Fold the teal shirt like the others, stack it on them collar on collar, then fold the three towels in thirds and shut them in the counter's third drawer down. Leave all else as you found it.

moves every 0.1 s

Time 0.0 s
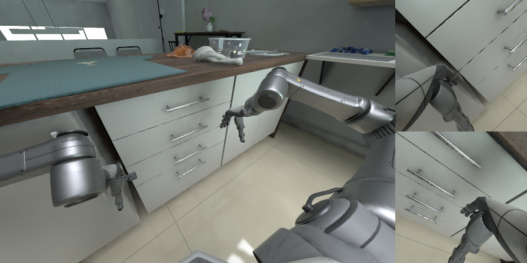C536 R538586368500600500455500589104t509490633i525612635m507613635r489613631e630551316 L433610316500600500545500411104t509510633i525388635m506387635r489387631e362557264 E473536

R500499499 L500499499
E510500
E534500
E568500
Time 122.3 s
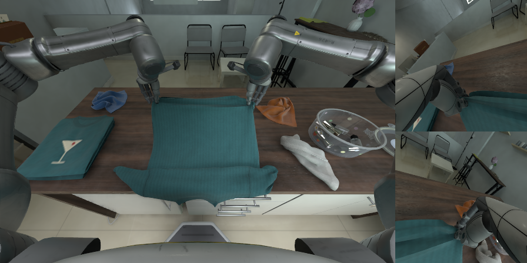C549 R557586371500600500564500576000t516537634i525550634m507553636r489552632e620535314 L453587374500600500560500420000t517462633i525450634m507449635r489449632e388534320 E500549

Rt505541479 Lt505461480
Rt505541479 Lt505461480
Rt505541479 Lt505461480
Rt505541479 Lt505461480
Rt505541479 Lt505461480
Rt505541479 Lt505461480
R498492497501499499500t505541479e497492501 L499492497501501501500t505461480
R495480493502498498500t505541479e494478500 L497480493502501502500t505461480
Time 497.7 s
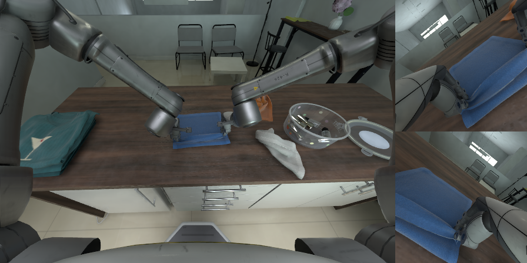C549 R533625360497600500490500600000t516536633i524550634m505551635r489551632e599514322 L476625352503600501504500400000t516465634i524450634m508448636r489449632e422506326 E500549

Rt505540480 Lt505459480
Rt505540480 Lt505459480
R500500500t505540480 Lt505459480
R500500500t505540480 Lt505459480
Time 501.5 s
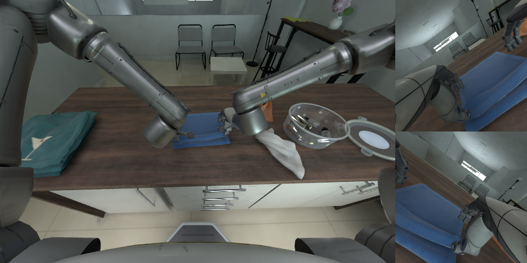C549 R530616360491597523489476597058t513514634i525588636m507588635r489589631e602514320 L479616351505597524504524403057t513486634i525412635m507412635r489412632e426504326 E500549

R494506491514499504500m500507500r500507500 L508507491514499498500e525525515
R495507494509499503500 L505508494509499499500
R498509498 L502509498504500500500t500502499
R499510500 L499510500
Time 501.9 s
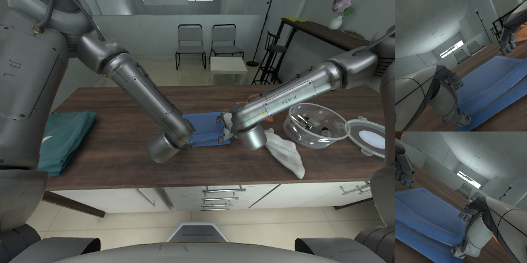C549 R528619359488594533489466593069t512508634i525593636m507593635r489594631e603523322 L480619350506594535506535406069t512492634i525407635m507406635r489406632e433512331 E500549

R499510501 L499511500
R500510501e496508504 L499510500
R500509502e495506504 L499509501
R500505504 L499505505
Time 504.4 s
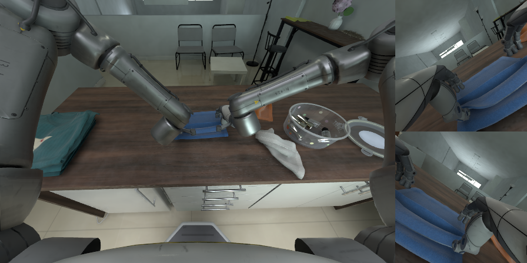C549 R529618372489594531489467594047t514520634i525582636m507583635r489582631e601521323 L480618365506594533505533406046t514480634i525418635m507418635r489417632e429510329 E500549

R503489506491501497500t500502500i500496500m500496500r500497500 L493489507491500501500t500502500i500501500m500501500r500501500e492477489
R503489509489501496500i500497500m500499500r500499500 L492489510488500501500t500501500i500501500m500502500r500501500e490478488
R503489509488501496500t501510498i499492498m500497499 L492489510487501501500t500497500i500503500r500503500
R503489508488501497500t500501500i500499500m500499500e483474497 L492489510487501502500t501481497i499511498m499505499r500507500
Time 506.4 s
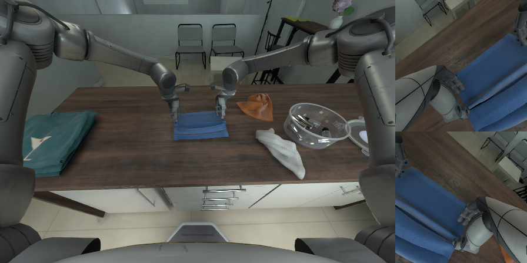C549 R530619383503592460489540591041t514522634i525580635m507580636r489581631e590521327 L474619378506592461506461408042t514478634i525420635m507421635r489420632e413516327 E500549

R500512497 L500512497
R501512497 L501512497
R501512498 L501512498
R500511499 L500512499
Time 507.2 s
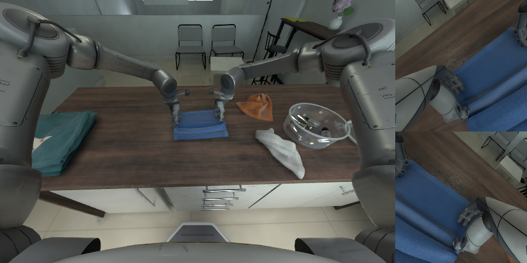C549 R530626387502592461489539591039t514522634i524578635m507577635r489581631e588528330 L473626382506592461506461408040t514478634i524422635m507422635r489420632e414523330 E500549

R499500513i501502500m500503500 L499500513i501498501m499497501
R499500512m500503500 L499500512
R499500512i500503501m500504501 L499500512m500496501
R499499511501500500500 L498499511501500500500i501497501
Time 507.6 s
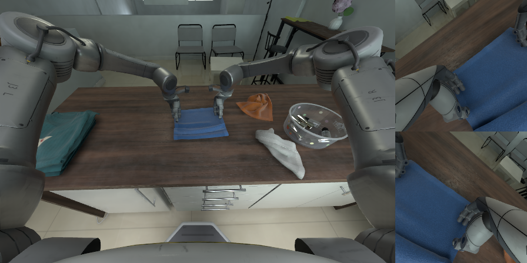C549 R530626393502592461488539591040t514522634i525578635m507579635r489581631e585531332 L473626387506592461506461408040t514478634i525422635m506422635r489420632e415526331 E500549

R499495506503500501500i500503501e496499501 L499495506503500500500e505498501
R499490501506500501500i500503500 L500490501505500501500i500497500m500496500
R500486498507500501500 L501486497507500501500
R501486496508500501500i500499500m500499500 L500486495508500501500i500500499m500501500
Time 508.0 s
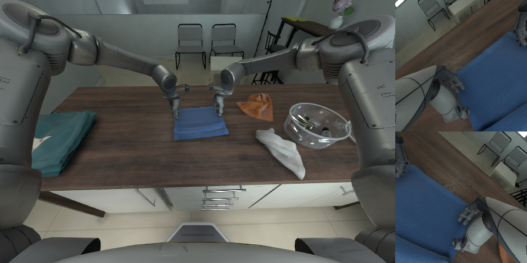C549 R529623394501594467488533594043t514522634i525581636m507582636r489581631e586527330 L473623388505594467506467406044t514478634i525419636m507418635r489420632e416521329 E500549

R501490494511500501500 L500490494512500501500i500501500
R500494493515500501500m500498500 L500494493515500501500m500502500
R500496492517500502500 L500496492516500501500i500501500e511480496
R501497491517500502500e496480495 L500497491517500502500e510486498
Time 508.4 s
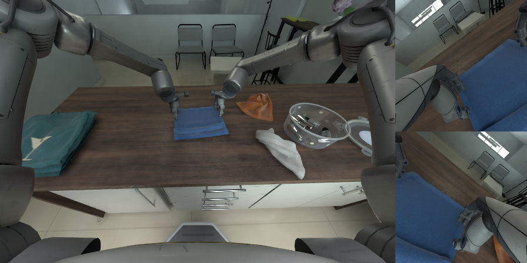C549 R530620393499599490487510599042t514522634i525580636m507580636r489581631e587517327 L472620387504599490507489401042t514478634i525420636m507420635r489420632e418511327 E500549

R501498491516500502500e500488496 L500498491517500502500
R500498493515500502500 L501498492516500501500
R500497496510500502500 L501498496510500501500
hold
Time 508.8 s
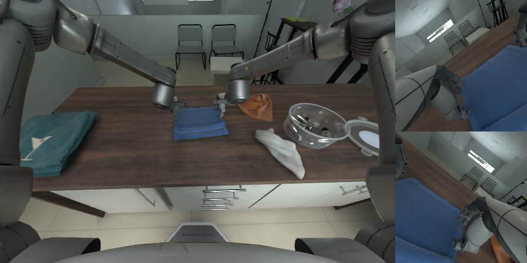C549 R530619391495600507487492599042t514522634i525580636m507580636r489581631e588513326 L472620385503600508506508401042t514478634i525420635m507420635r489420632e421507327 E500549

L500499500501500500500
hold
L499499498
R500500498 L499500498
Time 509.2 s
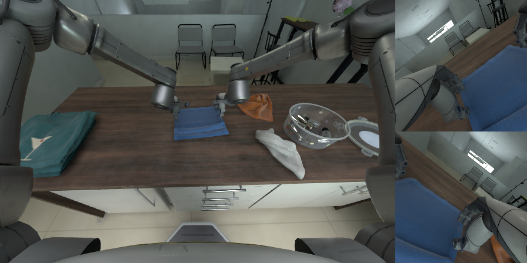C549 R530620391496600507487492599042t514522634i525580636m507580636r489581631e588513325 L472620385503600508506508401042t514478634i525420635m507420635r489420632e421507326 E500549

R500504498 L500504497500499500500
R501509497500499500500 L501509495
R501511497500498500500 L501511494500498500500
R501511497 L502511495
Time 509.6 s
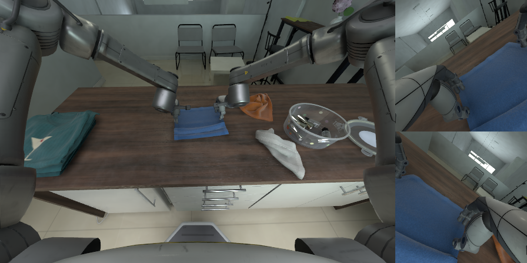C549 R530624391496600507485493599042t514522634i525580636m507580636r489581631e589515326 L473623384503600508509508401042t514478634i525420635m507420635r489420632e421510327 E500549

R500511498 L502511496
R500510498e494509505 L500511497
R500510498 L499510498
R500509499 L499509499e506508504
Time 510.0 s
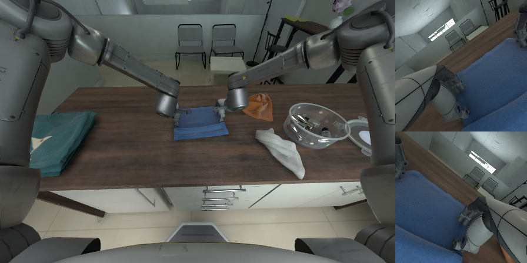C549 R530628390496600507485493599041t514522634i525580636m507580636r489581631e588518327 L473628383503600508509508401042t514478634i525420635m507420635r489420632e422513329 E500549

R500506499 L500506499e505505503
hold
R500505500 Lt500501501
hold
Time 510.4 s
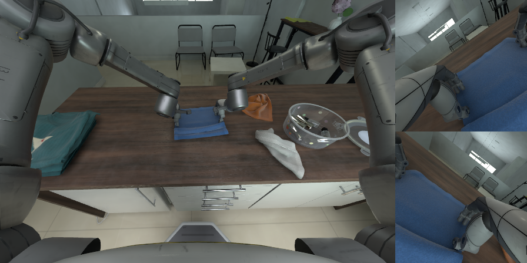C549 R530628391496600507485493599040t514523634i525580636m507580636r489581631e588519329 L473628384503600508509508401041t514477634i525420635m507420635r489420632e423514330 E500549

Ri500497500m500498500r500498500 Li500502500m500502500r500503500
R500505500501500500500t500502501i500493500m500494500r500495500 Lt500497500i500505500m500505500r500506500
Rr500495500 Lt501496500m500505500
Rt500503501i500493500m500494500r500495500 Li500505500m500505500r500506500
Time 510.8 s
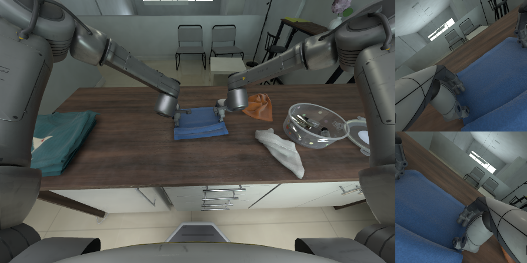C548 R530628391496600507485493599035t514524634i525574636m507575636r489576631e587519329 L473628384503600508508507401036t514477634i525424635m507424635r489425632e423514331 E500549

Rt501504500i500493499m500494499r500495500 Li500505500m500505500r500506500
Rt501505500i500493500m500494500r500495500 Lt501496500i500505500m500505500r500506500
Rt501506500i500494500m500494500r500495500 Li500505500m500505500r500506499
Rt500501500i500495500m500495500r500495500 Lt501496500i500505500m500505500r500506499
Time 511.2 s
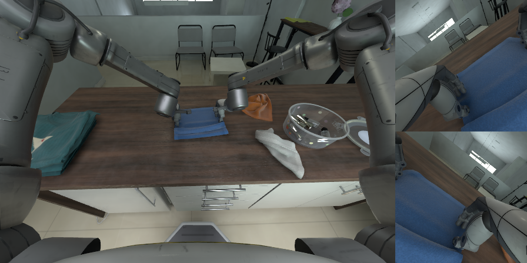C548 R530628391496600506485493599025t514525635i525565636m507567636r489570631e587519329 L473628384503600508508507401029t514475634i525431635m507430636r489433631e423514331 E500549

Ri500494500m500494500r500495500 Lt501495500i500505500m500505500r500506500
Ri500494500m500494500r500495500 Li500505500m500506500
Ri500494500m500494500r500495500 Lt501494500i500505500m500506500r500505500
Ri500493500m500494500r500494500 Lt500499500i500505500m500506500r500506500
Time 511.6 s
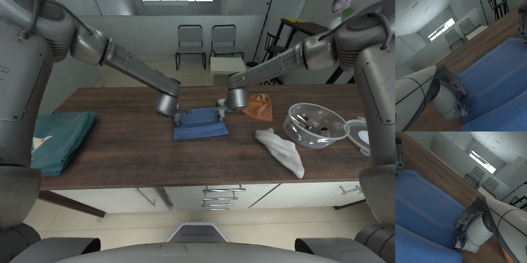C548 R530628391496600507485493599019t514524634i525558636m507560636r489563632e587519329 L473628384503600508508507401020t515474634i525437636m507437636r489440631e423514331 E500549

Ri500493499m500494499r500494500 Li500506500m500506500
Ri500494499m500494500r500494500 Li500506500m500506500r500505500
Ri500496499m500494500r500494500 Li500506500m500506500r500506500
Rt501504500i500499500m500497500r500494500 Li500506499m500506499
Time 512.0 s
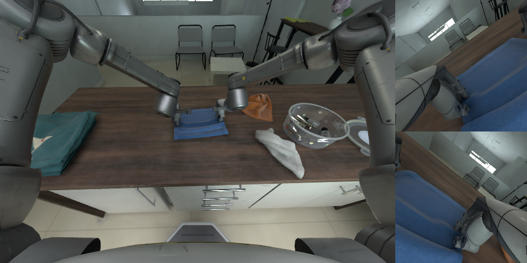C548 R530628391496600507485493599012t514524634i525552635m507554636r489556632e587519329 L473628384503600508509507401015t514475634i525443636m507443636r489445632e423514331 E500549

Rt502521496i498492497m499496497r500495500 Lt500497500
Rt504537489i495484493m499492495 Lt502481496i497509496m499505497
Rt506544481i493480489m499489493 Lt504465489i495515493m499508495
Rt505540482m499489495 Lt505457482i494520490m499512494
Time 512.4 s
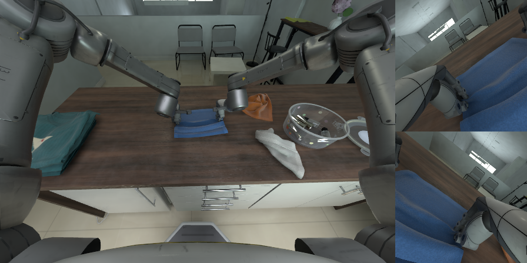C549 R530628391496600507485493599000t516533633i524548634m506550634r489552632e587519329 L473628384503600508509508401000t516465633i526451634m506448634r489448632e423514330 E500549

Rt505540481 Lt504462483
Rt505540481m499489494 Lt505462482m499512494
Rt505541481m498490494 Lt505461481i493520489m500512494
Rt505541481 Lt505460481
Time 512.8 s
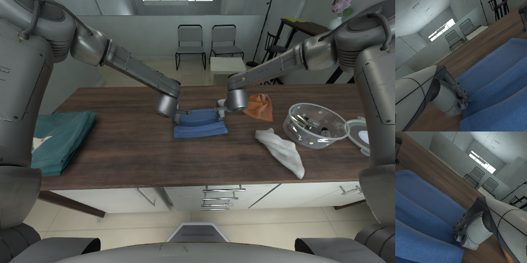C549 R530628391496600507485493599000t516534633i525549634m505549634r489552632e588519329 L473628384503600508509508401000t516464633i525451634m506449635r489448632e423514330 E500549

Rt505541481 Lt505460481
Rt505541481 Lt505460481
R501503500t505541481 L499503500t505460480
R501498500t505541481 L499498500t505460480
R500492501t505540481i493480489 L499492500t505460480
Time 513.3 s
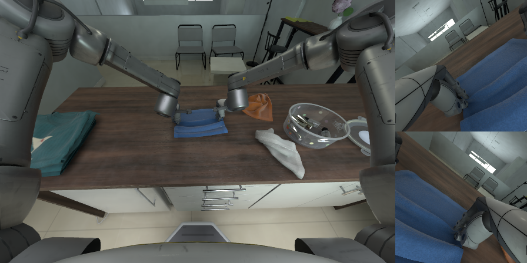C549 R530628391496600507485493599000t516535634i525550634m504550634r489551632e588518328 L473628384503600508509508401000t516464633i525450634m505449635r489448632e423513330 E500549

R500487500t505540481m501489494 L499487499t505460480
R500482498t505540481 L499483498t505460480
R500476497t505540481 L499476497t505460480
R500470498t505540481 L500470498t505460480
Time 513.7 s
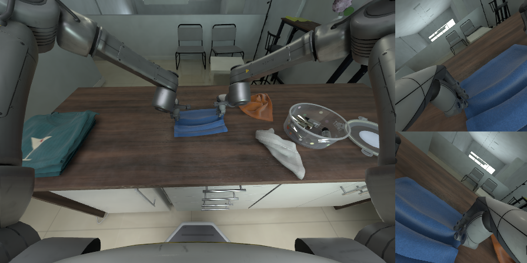C549 R530621390496600507485492599000t516535634i525550634m505550635r489551632e589513325 L473621383503600508509508401000t516464633i525450634m505449635r489448632e422508327 E500549

R500468499t505540480 L500467499t505460480
R500470499t505540480 L500470499t505460480
R499480499t505540480 L500481499t505460480
Rt505540480 Lt505460480
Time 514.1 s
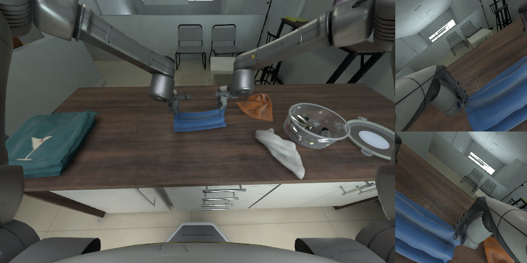C549 R530610391496600508485492599000t516535634i525550634m505550635r489551632e590505322 L473610383503600509509508401000t516464633i525450634m505449635r489448632e420500323 E500549

Rt505540480 Lt505460480
Rt505540480 Lt505460480
Rt505540480 Lt505460480
Rt505540480 Lt505460480
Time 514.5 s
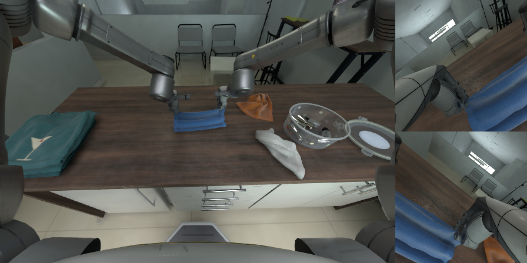C549 R530610390496600507485492599000t516535634i525550634m505550635r489551632e590505321 L473610383503600508508508401000t516464633i525450634m505449635r489448632e419500322 E500549

Rt505540480 Lt505460480
R501499498t505540480 Lt505460480
Rt505540480 Lt505460480
Rt505540480 Lt505460480
Rt505540480 Lt505460480
Rt505540480 Lt505460480
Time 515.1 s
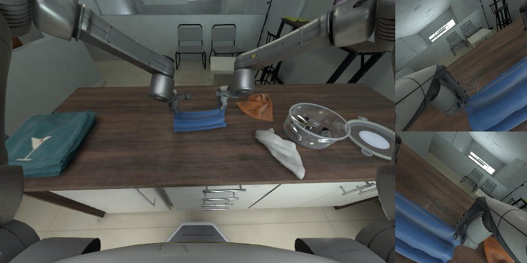C549 R530610390496600507485492599000t516535634i525550634m505550635r489551632e590505321 L473610383503600508509508401000t516464633i525450634m505449635r489448632e419500323 E500549

R500493498t505540480 L500492499t505460480
R501482497t505540480e498488495 L500481499t505460480e501489494
R501472495500501500500t505540480e500483491 L501472498500501500500t505460480
R501469494500502500500t505540480 L501469497500502500500t505460480
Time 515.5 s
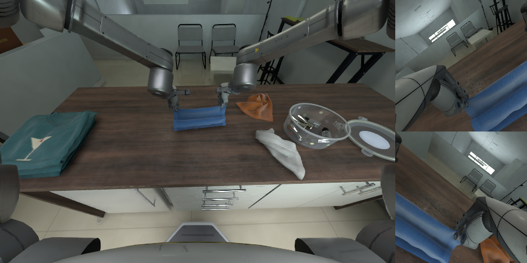C549 R531605390496600507486492599000t516535634i525550634m505550635r489551632e590500318 L473605383503600508508508401000t516464633i525450634m505449635r489448632e419496319 E500549

R501469495t505540480 L501469498t505460480
R502470496500501500500t505540480 L501470499500501500500t505460480
R502471496500501500500t505540480 L501471499t505460480
R502470496500501500500t505540480 L501471499500502500500t505460480
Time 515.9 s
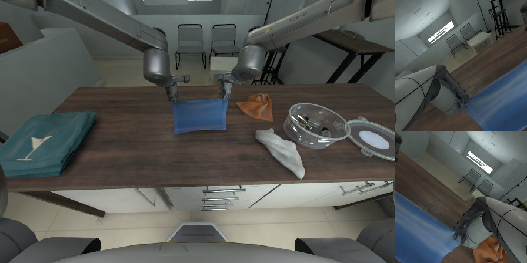C549 R532591388496600508488492599000t516535634i525550634m505550635r489551632e593494313 L474591383503600508506508401000t516464633i525450634m505449635r489448632e416489314 E500549

R501471495500501499500t505540480 L501471498t505460480
R501474494500502500500t505540480 L501473498500501500500t505460480
R502475494500502500500t505540480e502490491 L502475498500502500500t505460480e497492492
R502476495t505540480 L502476498t505460480
